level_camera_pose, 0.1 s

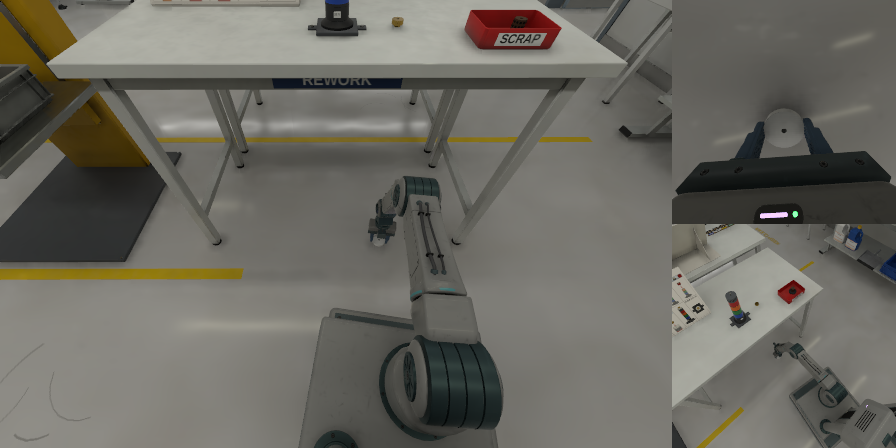R 192 987 624, 0 100 1, 99 0 -16, 53. Base. Head 9 54. Camera 1023, 0 81 58, 100 0 0
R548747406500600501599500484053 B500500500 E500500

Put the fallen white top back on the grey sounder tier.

R548738402500600500599500484048
